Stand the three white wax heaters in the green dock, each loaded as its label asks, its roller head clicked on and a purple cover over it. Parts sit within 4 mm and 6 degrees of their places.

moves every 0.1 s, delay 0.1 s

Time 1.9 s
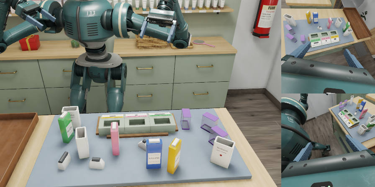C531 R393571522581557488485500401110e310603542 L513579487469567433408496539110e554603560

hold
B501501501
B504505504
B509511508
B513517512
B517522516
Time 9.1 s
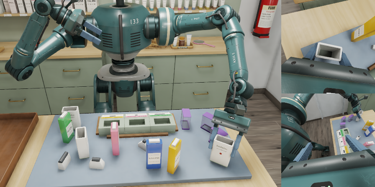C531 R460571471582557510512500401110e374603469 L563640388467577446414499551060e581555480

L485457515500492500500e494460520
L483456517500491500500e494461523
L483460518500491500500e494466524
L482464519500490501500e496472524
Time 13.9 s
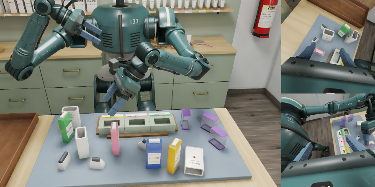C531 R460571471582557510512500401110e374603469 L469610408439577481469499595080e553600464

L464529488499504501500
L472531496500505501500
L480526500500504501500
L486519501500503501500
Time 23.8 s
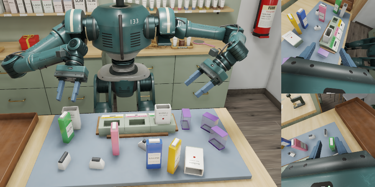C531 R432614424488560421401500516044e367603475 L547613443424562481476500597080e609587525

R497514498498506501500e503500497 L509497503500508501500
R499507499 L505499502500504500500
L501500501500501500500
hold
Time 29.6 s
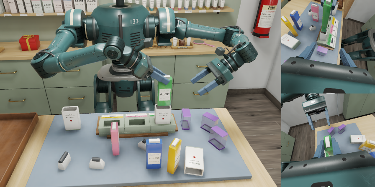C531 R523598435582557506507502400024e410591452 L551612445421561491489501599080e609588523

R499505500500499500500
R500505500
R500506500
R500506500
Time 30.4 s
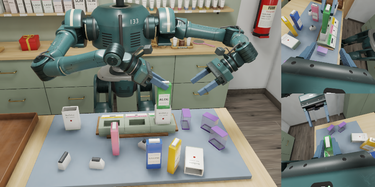C531 R522605435582557507507502400024e409595453 L551612445421561491489501599080e609588523

R499522500
R499525500
R500525500
R500523500
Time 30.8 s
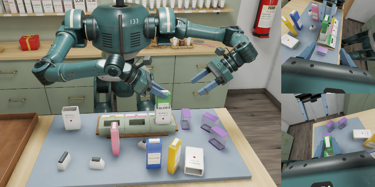C531 R522615435582557507507502400024e408600454 L551612445421561491489501599080e609588523

R500518500
R500513500
R500510500
R500507500
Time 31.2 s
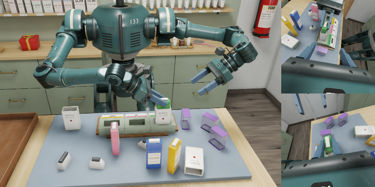C531 R522622435582557507507502400024e408604455 L551612445421561491489501599080e609588523

R500503500
hold
hold
R500502500500500500531
hold
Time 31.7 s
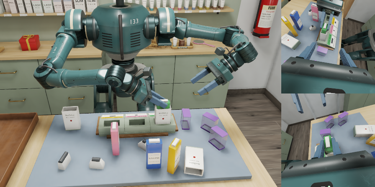C531 R522623435582557507507502400024e408605456 L550612445421561491489501599080e609588523

R500501500
hold
hold
hold
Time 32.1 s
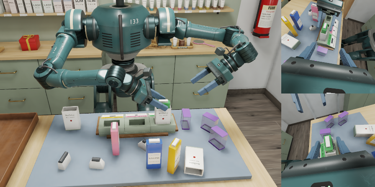C531 R522624435582557507507502400055e408605456 L551612445421561491489501599080e609588523

R500493500
R500481500
R490475500
R474481501500500501500
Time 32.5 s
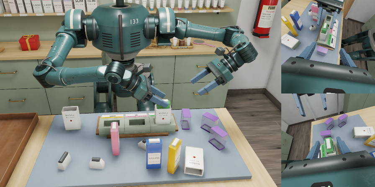C531 R522618435582557507507501400055e408603455 L551612445421561491489501599080e609588523

R458490500
R450498501500499501500
R447504502
R445506502500499501500
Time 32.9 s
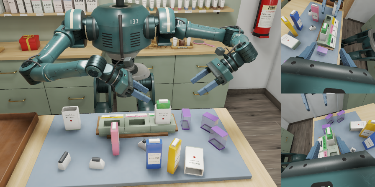C531 R503615435581558507507501400055e394601458 L550612445421561491489501599080e609588523

R446506502
R445506502500499501500
R445506502
R446506502500499501500
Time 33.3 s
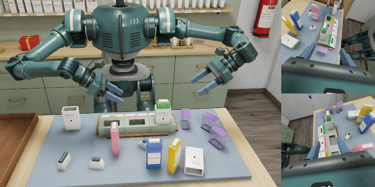C531 R479617436580559507508501400055e374603469 L551612445421561491489501599080e609588523

R445506502500498501500
R445506502
R446506501500499501500
R446506501e476488530
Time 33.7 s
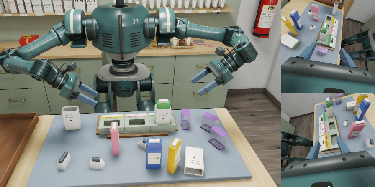C531 R454619437580560508510500400055e359601482 L551612445421561491489501599080e609588523

R448507502501499501500e479486528
R453508502
R465509501500499501500
R481512501
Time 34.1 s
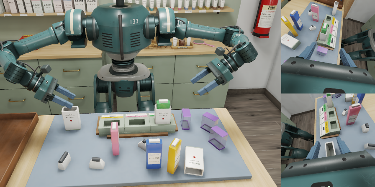C531 R433622437579560509511500401055e350596495 L551612445421561491489501599080e609588523

R493511500500500501500
R498507500
hold
hold
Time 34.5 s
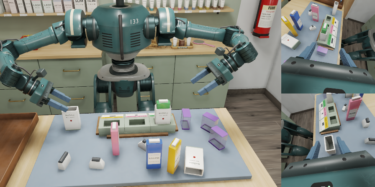C531 R429626437579561509511500401055e349596497 L551612445421561491489501599080e609588523

hold
R506507500
R511516500
R511524500
R508528500
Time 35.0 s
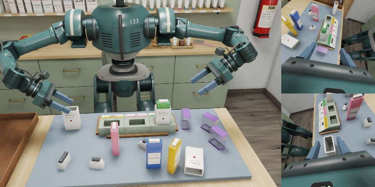C531 R432629437579561509511500401055e350597496 L551612445421561491489501599080e609588523

R504523501
R501516501
R501509500
hold
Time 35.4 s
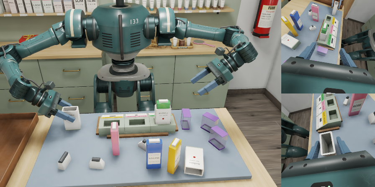C531 R434639437579561509511500401055e351601496 L550612445421561491489501599080e609588523

R500500500
hold
R499500500500500500477
hold
R500500500
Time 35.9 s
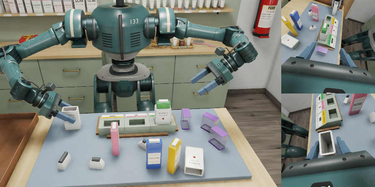C531 R434640437579561509511500401051e351601496 L551612445421561491489501599080e609588523

hold
hold
hold
R501498500500500500496
R505489499
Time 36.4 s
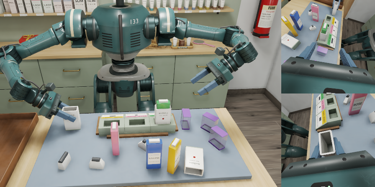C531 R434640437579561509511501401035e351601496 L551612445421561491489501599080e609588523

R510478498500501500500
R521470497
R531466495500501500500
R540471493500502499500
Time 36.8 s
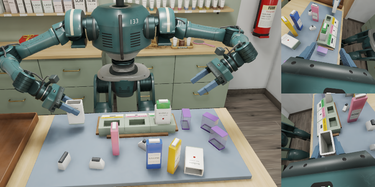C531 R441630437579561508510501400035e352600493 L550612445421561491489501599080e609588523

R545479492
R549488493500501500500
R549496493500502500500e527504470
R545501494e526503474
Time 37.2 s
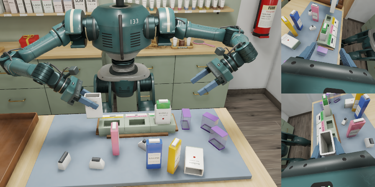C531 R461622434579561507508501400035e361602480 L550612445421561491489501599080e609588523

R537504495500501500500
R522509497
R507512499
R500509500
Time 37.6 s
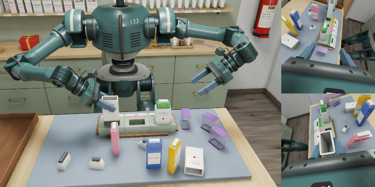C531 R475625432579561506507501400035e371604472 L551612445421561491489501599080e609588523

hold
hold
hold
R499502500
R498504499
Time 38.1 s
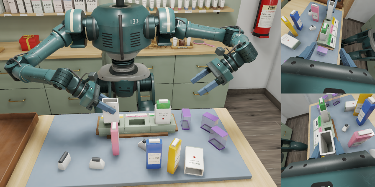C531 R475627432579561506506501400035e371605472 L551612445421561491489501599080e609588523

R499505499
R500505500
R500505501
R500505500
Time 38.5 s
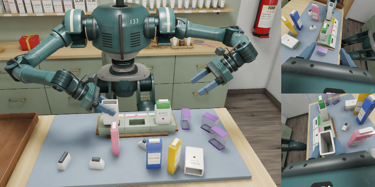C531 R474629432579561506506501400035e371606472 L551612445421561491489501599080e609588523

R500506500
R500507500
R500508500
R500509501
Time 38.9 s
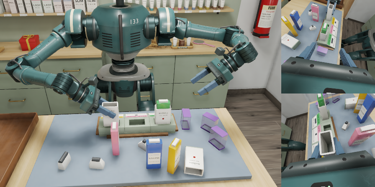C531 R474632431579561506506501400035e371607473 L551612445421561491489501599080e609588523

R500509501
R500507500
R500505499
R500503500
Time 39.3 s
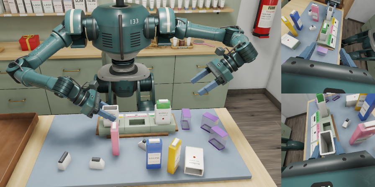C531 R474635432579561506506501400035e372608474 L551612445421561491489501599080e609588523

R500501500
hold
hold
R500501500500500500535
hold
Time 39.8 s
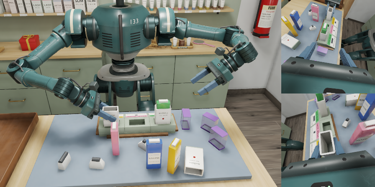C531 R474636432579561506506501400035e372609474 L551612445421561491489501599080e609588523

hold
hold
hold
hold
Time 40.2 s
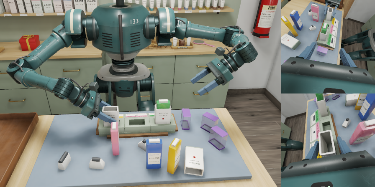C531 R474636432579561506506501400063e372609474 L551612445421561491489501599080e609588523

hold
hold
R500494500
R500483500
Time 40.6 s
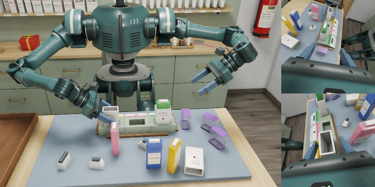C531 R474636432579561506506501400070e372609474 L551612445421561491489501599080e609588523

R501471498500501500500
R504463495500504500500
R513467487500507501500
R527480475500509501500
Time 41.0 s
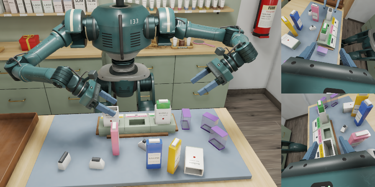C531 R476623430579561503502501400070e372604471 L550612445421561491489501599080e609588523

R536492467500511501500
R538496465500512501500
R537496465500513502500
R537497465500514502500
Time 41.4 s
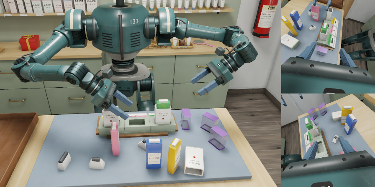C531 R491619416577563490486502401070e385601462 L550612445421561491489501599080e609588523

R537498465500515501500
R538497464500515501500
R536497465500514502500
R536498465500513501500
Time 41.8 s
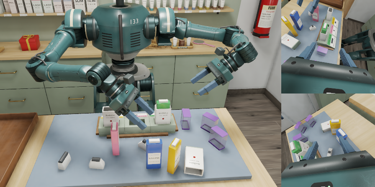C531 R508617401572565475465502406070e403596454 L550612445421561491489501599080e609588523

R534499467500511501500
R530501471499510501500
R522504479499508501500
R511510488
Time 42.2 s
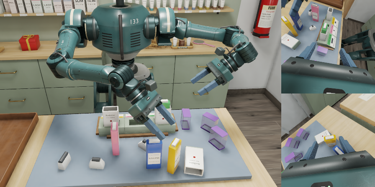C531 R522617387566566464450502413070e425591452 L551612445421561491489501599080e609588523

R503510495500502500500
hold
R500501500
hold
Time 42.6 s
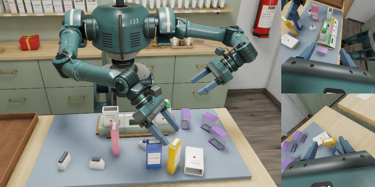C531 R524620385565566462448502415070e430591452 L550612445421561491489501599080e609588523

hold
R504505497
R508510495
R510515496
R507517496
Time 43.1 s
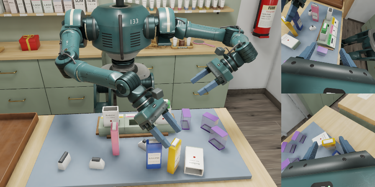C531 R525622384565567462448502415070e433592453 L550612445421561491489501599080e609588523

R504515498
R502510499
R500506500
hold
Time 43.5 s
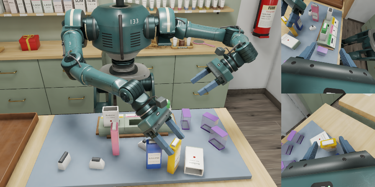C531 R528628383565566462448502415070e437594454 L551612445421561491489501599080e609588523

hold
hold
R500500500499500500477
hold
hold
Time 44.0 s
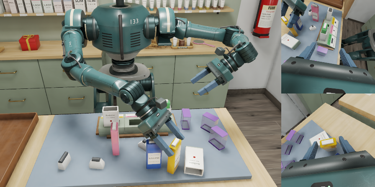C531 R528629383565566462448502415070e436595454 L551612445421561491489501599080e609588523

hold
hold
hold
R500494500
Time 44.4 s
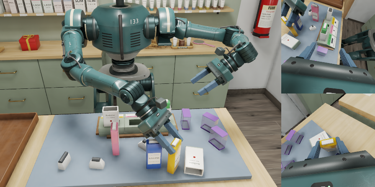C531 R528629383565566462448502415050e436595454 L551612445421561491489501599080e609588523

R500482500500500500497
R500468499
R500458499
R501452500
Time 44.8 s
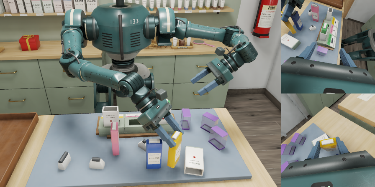C531 R527620383565566462448502415050e436591454 L551612445421561491489501599080e609588523

R501448500
R500448500500503500500
R499448498500508500500
R494451502500512500500
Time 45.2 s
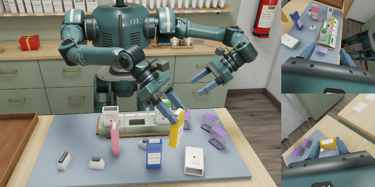C531 R528597383563566460445502416050e437579453 L551612445421561491489501599080e609588523

R484459511500514500500
R473472520500516500500 L500500500
R465487527500517500500
R462498532500517500500
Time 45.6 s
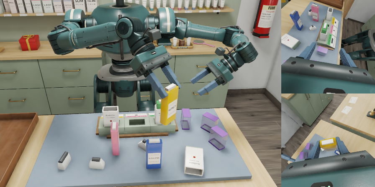C531 R519582389552567447428501431050e430568452 L551612445421561491489501599080e609588523

R460501533500517500500
R460500533500517500500
R460501534500518500500
R460500534500518500500
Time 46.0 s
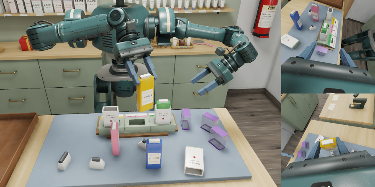C531 R501582404537566435412501452050e412565452 L551612445421561491489501599080e609588523

R460500533501517500500
R460501534501516500500
R460501534501516500500e481490507
R462506533501515500500e483492507
